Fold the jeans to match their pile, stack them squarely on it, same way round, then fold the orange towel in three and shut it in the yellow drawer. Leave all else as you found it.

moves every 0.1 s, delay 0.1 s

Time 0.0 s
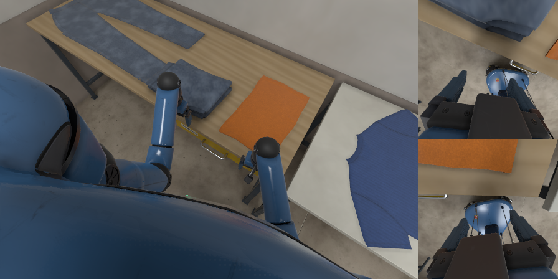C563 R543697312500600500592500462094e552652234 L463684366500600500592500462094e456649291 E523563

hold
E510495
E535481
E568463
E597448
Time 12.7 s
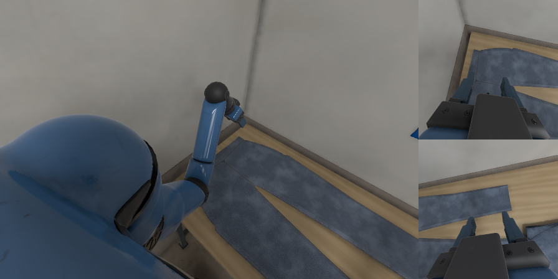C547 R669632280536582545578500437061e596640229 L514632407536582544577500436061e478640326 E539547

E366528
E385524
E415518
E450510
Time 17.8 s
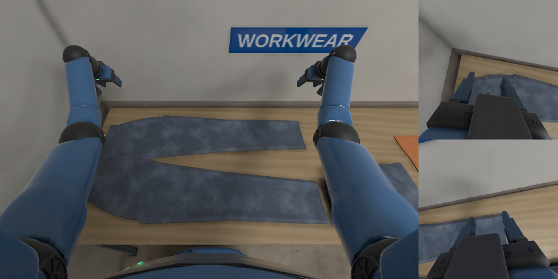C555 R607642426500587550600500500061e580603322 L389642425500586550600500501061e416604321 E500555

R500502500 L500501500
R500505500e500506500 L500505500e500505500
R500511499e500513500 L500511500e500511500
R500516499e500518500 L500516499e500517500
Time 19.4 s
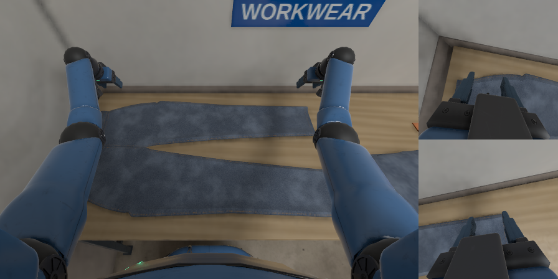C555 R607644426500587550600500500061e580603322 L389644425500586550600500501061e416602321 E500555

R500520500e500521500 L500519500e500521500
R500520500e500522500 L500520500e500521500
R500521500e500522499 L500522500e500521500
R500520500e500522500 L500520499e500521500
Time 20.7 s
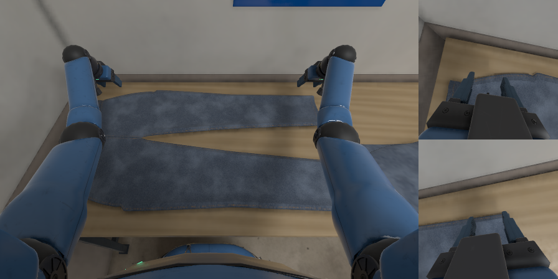C555 R607642426500587550600500500061e580603322 L389642425500586550600500501061e416604321 E500555

R502517500 L500517499500496500500
R503521500 L500521499500495500500
R503522500 L501523499500494500500
R502522500 L500521499500494501500
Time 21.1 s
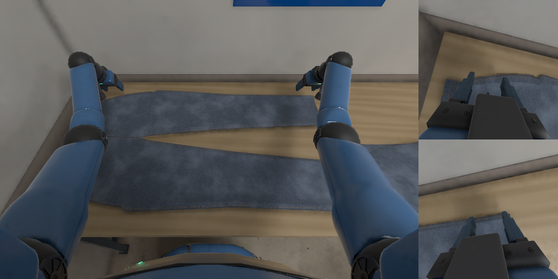C555 R608650426500587550600500500061e580604322 L389650425497587550600500507061e418607320 E500555

R502517500 L500517499500495501500
R502512500 L500512499500497500500
R501506500 L500506499
hold
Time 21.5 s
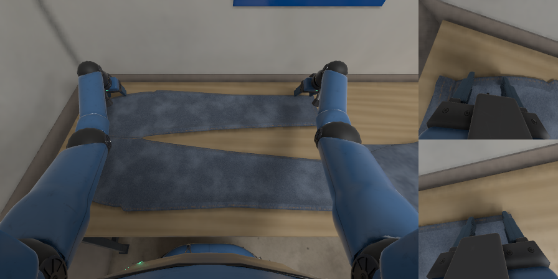C555 R608657426500587550600500500061e581603322 L389657424493587550599500513061e419608319 E500555

R500499500500499500500
hold
hold
hold
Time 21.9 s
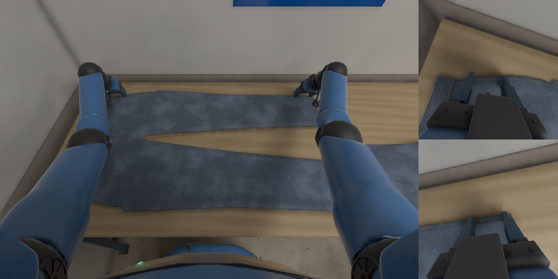C555 R608657426500587550600500501061e581602322 L389657424493587550599500513061e419608319 E500555

hold
R500500499 L500499500
hold
R500499499
hold
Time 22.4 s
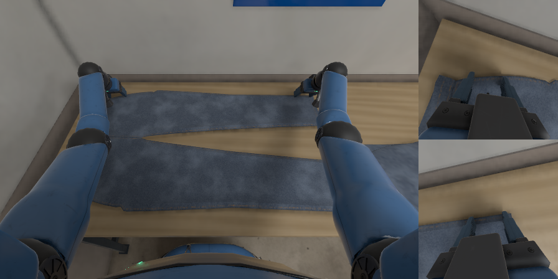C555 R608657426500587550600500501061e581603322 L389657424493587550599500513061e419608320 E500555

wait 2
R500500500
R500502500 L500501499
L500502499
R500501500
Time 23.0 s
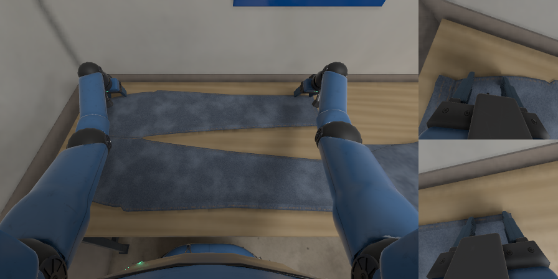C555 R608658426500587550600500501061e581603322 L389657424493587550599500513061e419608319 E500555

R500501500 L500501500
R500502500 L500501500
R500502500 L500501500
R500501499 L500501500
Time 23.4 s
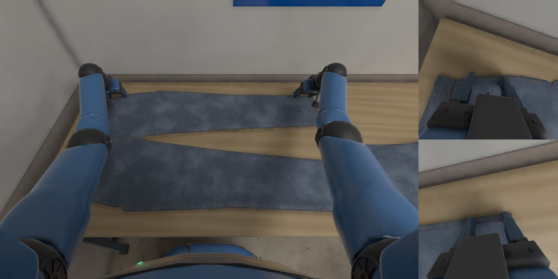C555 R608659426500587550600500501061e581602322 L389658424493587550599500513061e419608319 E500555

R500501499 L500502500
hold
R500501500 L500501499
R500502500 L500501499
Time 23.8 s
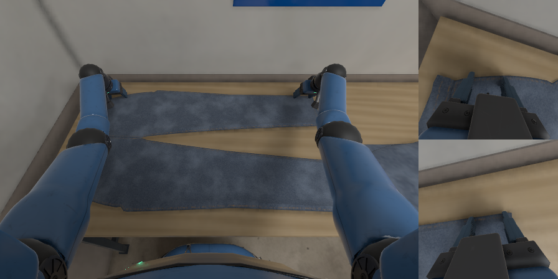C555 R608659426500587550600500501061e581603322 L389659424493587550599500513061e419608319 E500555

R500502500 L500502500
hold
R500503500 L500501500
L500502500
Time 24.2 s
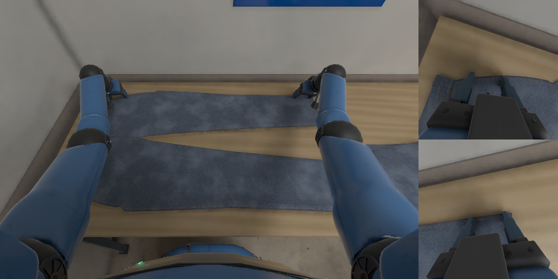C555 R608659426500587550600500501061e581602322 L389660424493587550599500513061e419608320 E500555

L500503500
R500504500
L500503500
hold
R500505500
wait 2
R498505500500500500490 L501504500499499500490
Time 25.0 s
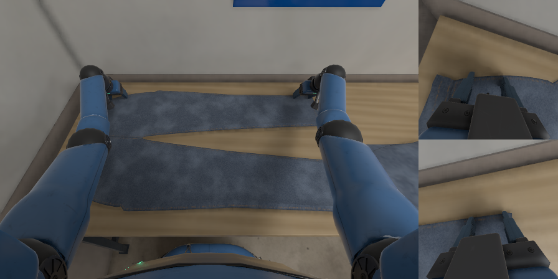C555 R609660427500586550600500501061e581602323 L389660425494586550599500513061e419608320 E500555

R496505500500500500490 L501504500499499500490
R493505500499500500490 L502504500499500501490
R491506500 L503504500
R492506500499500501490 L503504500499500500490
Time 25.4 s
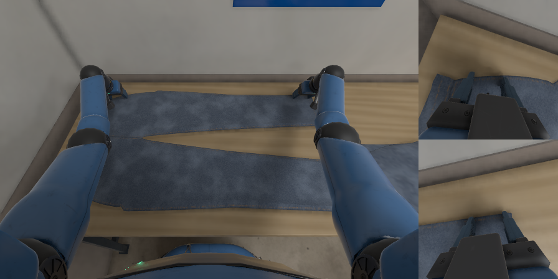C555 R607660427500586551600499501052e580604322 L390660425493586550599500514051e419608320 E500555

R496506499500500501493 L501504500500500500492
hold
R498506500499500500500 L499504500
L499504500499500500500
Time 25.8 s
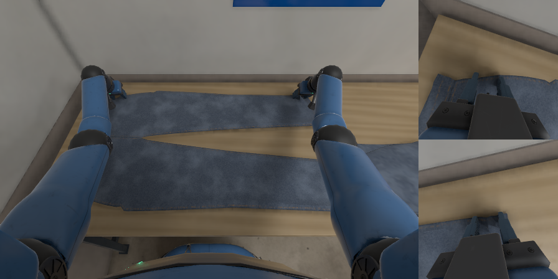C555 R606660427500586551600500501044e579606322 L390660425493586550599500514043e420609320 E500555

hold
hold
R497505499499500501490 L500505500499500501490
R494506500499500501490 L500505500499500501490
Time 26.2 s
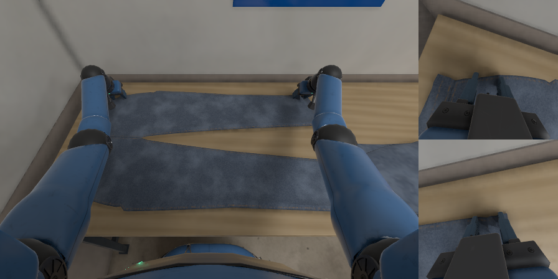C555 R606660427500586551600499501044e579606322 L390660425493586550599500513043e419609320 E500555

R492506500499500500490 L501505500499500500490
R491506500499500500490 L501505500
R493506500 L500505500499500500492
R497506500499500501497
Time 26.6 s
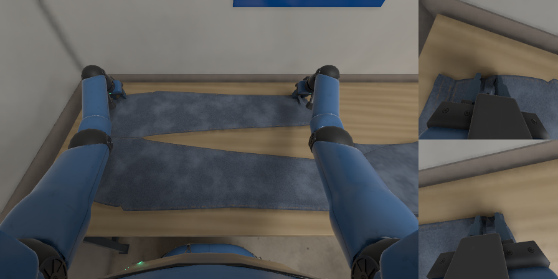C555 R603660427500586551600499500029e578607321 L391660425494586550599500513034e420609320 E500555

L500505500
hold
R498506500499500500500
hold
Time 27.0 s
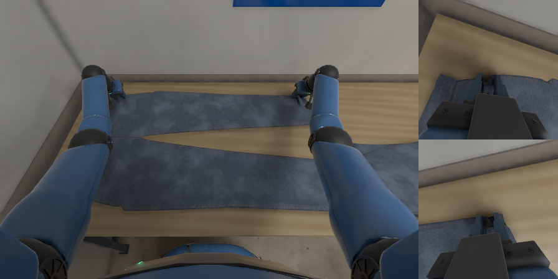C555 R603660427500586551600500500026e578607322 L391660425494587550599500513027e420609320 E500555

hold
R499506499
hold
hold
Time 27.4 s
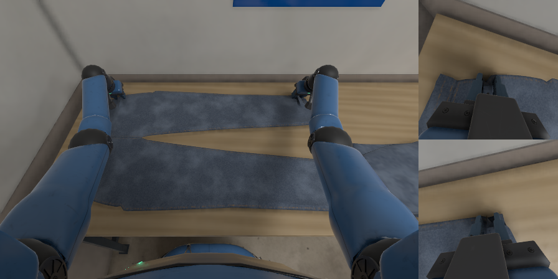C555 R603660427500586551600500500026e577607321 L391660425494587550599500513027e420609320 E500555

R499506500499500500490 L499505500500499501490
R496506500499500500490 L500504500500499501490
R493506500499500500490 L501504500499500500490
R492506500 L500505500499500500490
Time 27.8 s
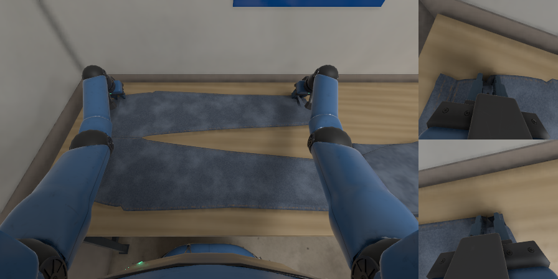C555 R602660427500586551600499500026e577607321 L391660425493586550599500514019e420609320 E500555

R492505499 L500505500500500500491
R496505499499500500491 L500505500500500501494
R498505500499500501492 L499505500499500501494
R499506500499500501492
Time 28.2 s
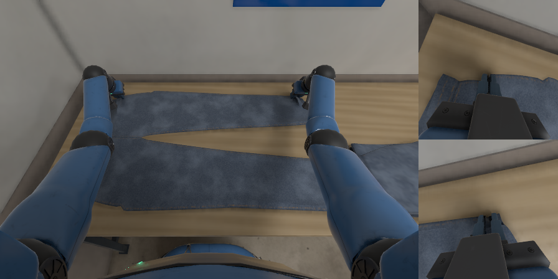C555 R600660427500586551600499501017e576609321 L392660425493586550599500513006e420610320 E500555

hold
R500505500499500499494
L499506500
L498506500499499500490
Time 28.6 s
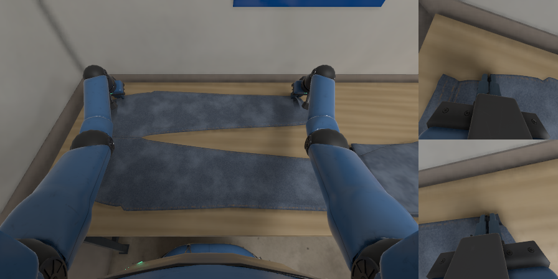C555 R599660427500586551600500501009e576609321 L392660425493586550599500513006e421610320 E500555

hold
L498506500
hold
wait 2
R502499499500501500500 L498500499500501501500
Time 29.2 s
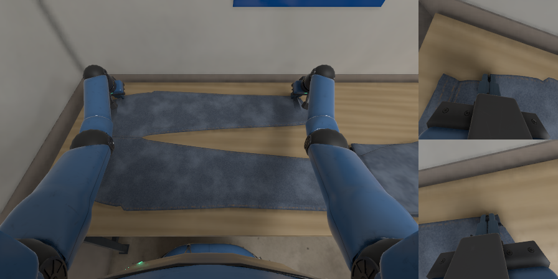C555 R599660427500586551600500501006e576609321 L392660425493586550599500514005e420609320 E500555

R502492497 L498493498
R503484494501501499490 L497483496501502500500
R503478489 L497476492502502501500
R503478485502500500500 L497475488502502501500
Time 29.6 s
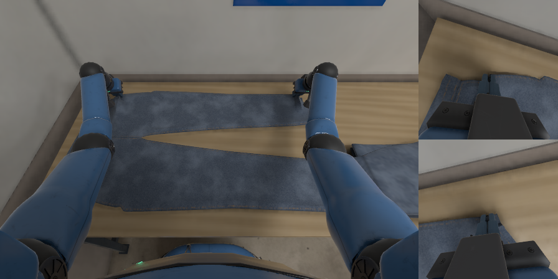C555 R599655424500586551600500500006e575612318 L392655423495586551599500511005e420611317 E500555

R503480483502500500500 L497477486502502501500
R502484480502501499500 L497479484503502501500
R502486478503501499500 L497481482503502501500
R501487474503500499500 L496483478502502501500
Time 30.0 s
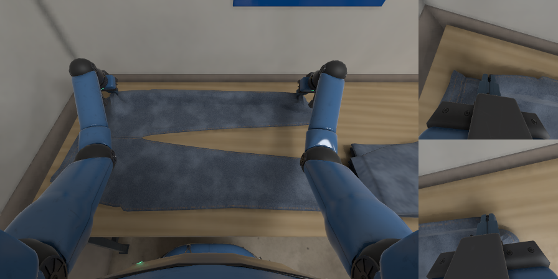C555 R599647416500584554600500500005e575620313 L392646417496584554600500508005e420618313 E500555

R501489472502500499500 L496485476502501501500
R501493475 L497488479502501501500
R501496481501500500500 L497492484
R502498489 L497496491
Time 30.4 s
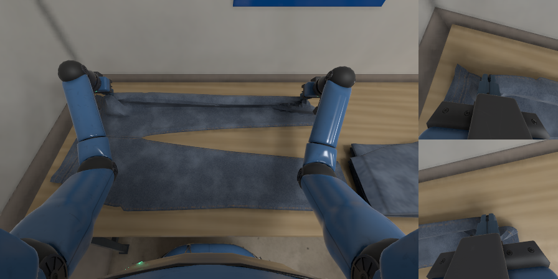C555 R598644405500582557600501500005e574630304 L392640408497582557600500505005e420625307 E500555

hold
hold
hold
hold
hold
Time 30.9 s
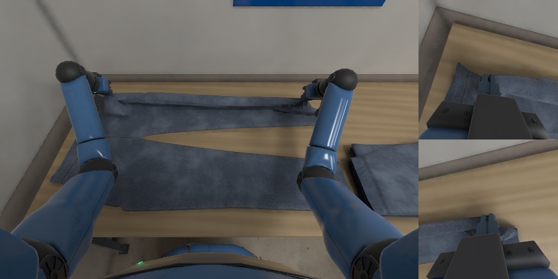C555 R599644404499582557600501500005e574630303 L392640407497582557600500505005e420626306 E500555

hold
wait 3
R502496499 L497496499
R502490499e500492499 L497490499e499492499
R502481500e500483500 L497482499e499483499
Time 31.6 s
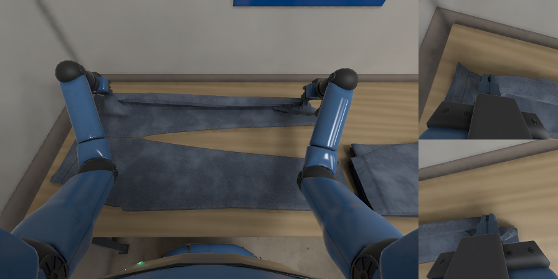C555 R599643404499582557600501500005e574630303 L392639407497582556600500505005e420626306 E500555

R502474500e500478501 L497475498e499478500
R502474499e500479501 L497474498e499479500
R502477499e500480500 L497477499e499480500
R502479500e500481499 L497478500e499480499
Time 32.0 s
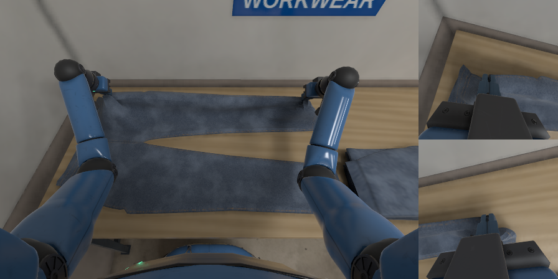C555 R598642404499582557600501500005e574630304 L392638407497582556600500505005e420625307 E500555

R503480500e500481499 L497479500e499480499
R503480499e500481499 L497479499501500500500e499481499
R503480499e500481499 L497479499e499481499
R502483499e499482498 L497483499e500482498
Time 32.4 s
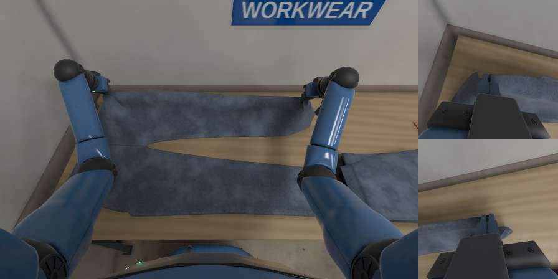C555 R598642404499582557600501500005e574631304 L392638406498582557600500505005e420626306 E500555

Re499488497 L497491500e501488498
R503497500
R503499500
hold
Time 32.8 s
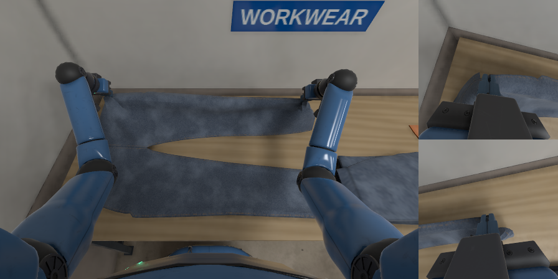C555 R598644404499582557600501500005e574630303 L392641407498582557600499505005e420626306 E500555

hold
hold
hold
L498497499
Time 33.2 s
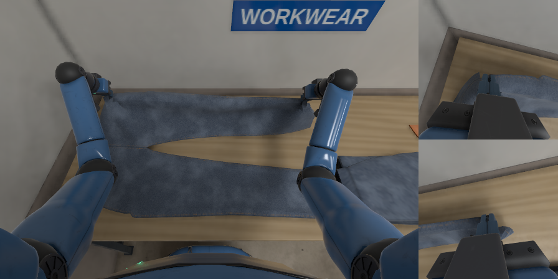C555 R598644404499582557600501500005e574630303 L392640407498582557600499505005e420626306 E500555

R503497497501501499500 L498496497
R502494493502501499500 L498492493502500501500
R502490487503501499500 L497487488503501501500
R501485479505500499500 L497483481505501501500
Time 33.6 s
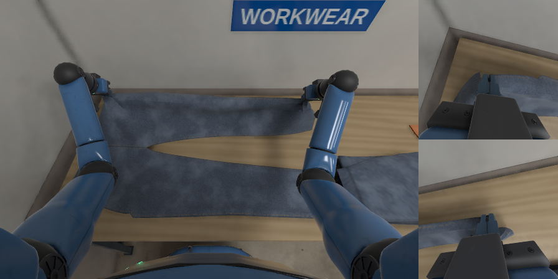C555 R598643402500581558600501500005e574631302 L392639404498581558600500504005e420627305 E500555

R501484474506500499500 L498481476506502501500
R501485473506501498500 L498482475506502501500
R500487474505501499500 L498484475505502501500
R500489473505500499500 L499487475505501501500
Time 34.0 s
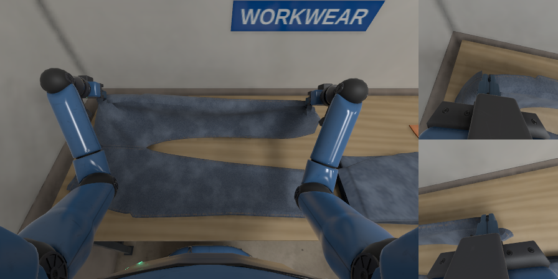C555 R598637392501576565600499499005e573637294 L392632395499576565600500502005e420632299 E500555

R500491473506500499500 L498489475506501501500
R500492472507500499500 L498490474507501501500
R500492471507500500500 L497491473507500501500
R500493471506500500500 L497492473506500500500
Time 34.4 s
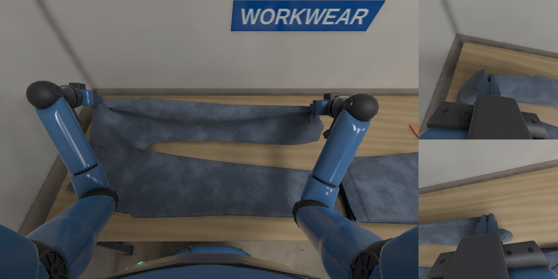C555 R597634380501570571600499500005e571644284 L392628384499570571600501500004e420638290 E500555

R499495474506500499500 L497494475506500500500
R499496479505501499500 L497496480505500500500
R500497485503501500500 L498497486503500501500
hold
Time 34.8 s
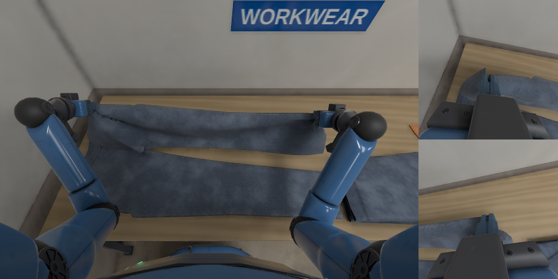C555 R597632369501564577600499499005e568649273 L391626374499564576600501500004e422644281 E500555

hold
hold
hold
hold
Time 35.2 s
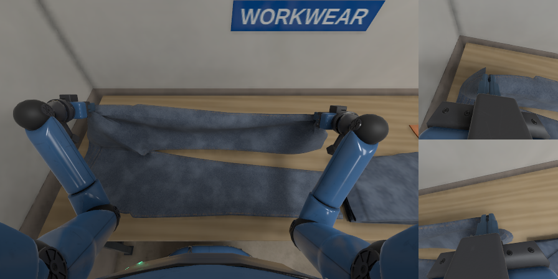C555 R596632369501564577600500499005e568649273 L391626374499565576600501500004e422644280 E500555

hold
hold
hold
hold
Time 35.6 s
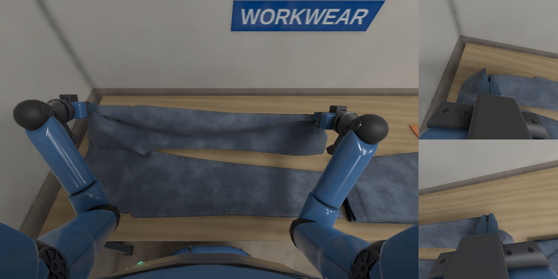C555 R597632369501564577600500499005e568649273 L391626374499564576600501500004e422644280 E500555

hold
hold
hold
hold
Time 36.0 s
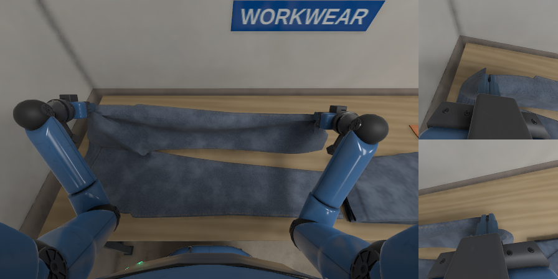C555 R597632369501564577600500499005e568649273 L391626374499564576600501500004e422644280 E500555

hold
hold
hold
hold
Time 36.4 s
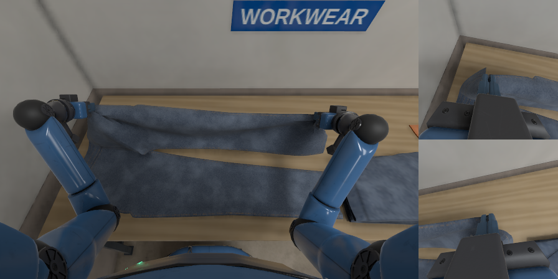C555 R597632369501564577600500499005e568649273 L391626374499564576600501500004e422644280 E500555

hold
hold
hold
hold
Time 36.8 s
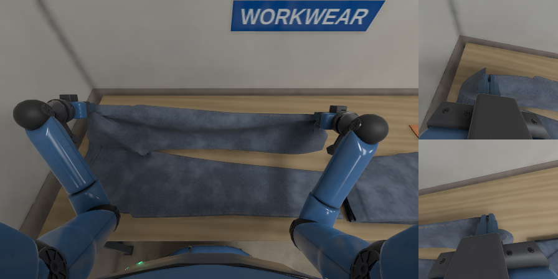C555 R597632369501564577600500499005e568649273 L391626374499564576600501500004e422644280 E500555

hold
hold
hold
hold
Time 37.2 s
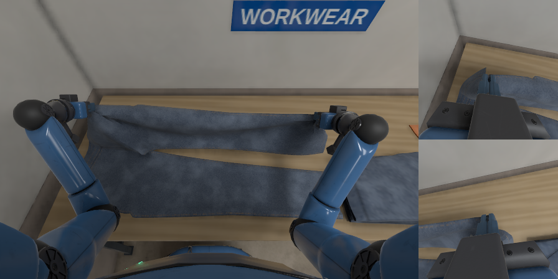C555 R597632369501564577600500499005e568649273 L391626374499564576600501500004e422644280 E500555

hold
hold
hold
hold
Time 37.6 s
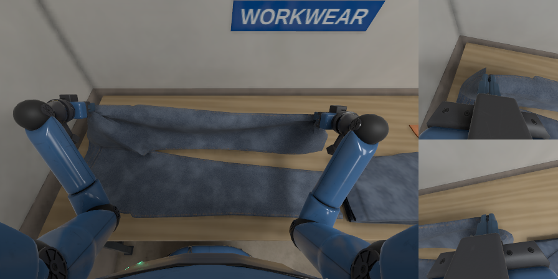C555 R597632369501564577600500499005e568649273 L391626374499564576600501500004e422644280 E500555

hold
hold
hold
hold
hold
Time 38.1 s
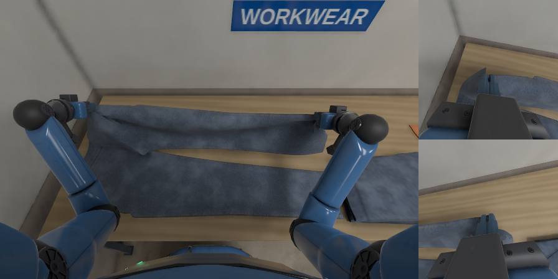C555 R597632369501564577600500499005e568649273 L391626374499564576600501500004e422644280 E500555

hold
hold
hold
hold
hold
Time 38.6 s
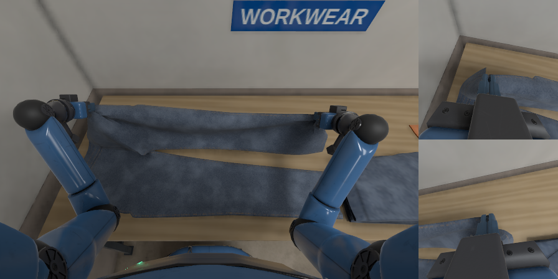C555 R597632369501564577600500499005e568649273 L391626374499564576600501500004e422644280 E500555

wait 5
R501500494 L498499494501499500500
R501502487501500499500 L498501488
R501504480 L498503482501500500500
R501505476501500500500 L498504478501500500500
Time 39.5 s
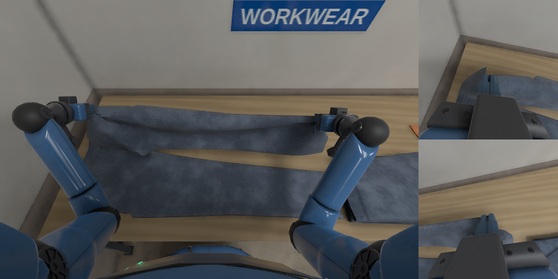C555 R596633365501564577600499500005e566651268 L391627371499564577600501500004e423646277 E500555

R501507474501500500500 L498505476501500500500
R501508474 L498506476501500500500
R501508475 L498508477501500500500
R501508475501500499500 L498509477501499500500
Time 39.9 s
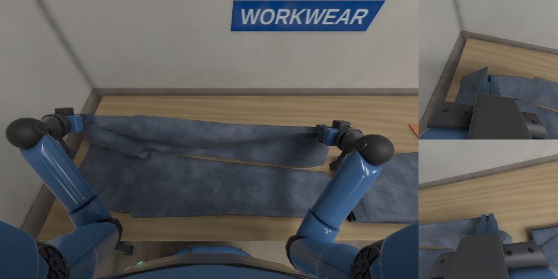C555 R596636356500563578600500500005e563653261 L391630362500563578600500500004e425649271 E500555

R501509475 L498509477501499500500
R502510475501500500500 L498509478502500500500
R502510475501500500500 L498510478
R501510476 L498511478
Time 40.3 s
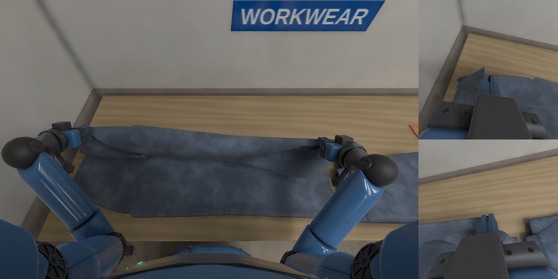C555 R596640346500562579600500500005e558655251 L391634353500562579600499500004e429652262 E500555

R501510476501501499500 L498512478
R501511476 L498512479502499501500
R501512476501500500500 L498514479
R502512478502500500500 L498515479501500500500
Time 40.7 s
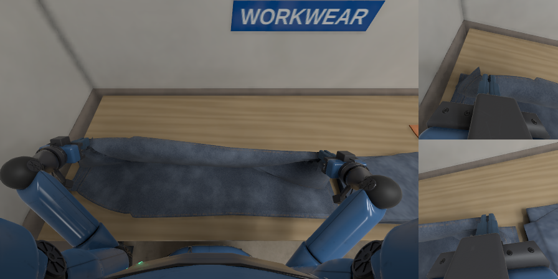C555 R596645335500561579600500500005e550655242 L391640343500560580600500500004e435654253 E500555

R502509484 L498515479501500500500
L498515481
L499509489
L499503496
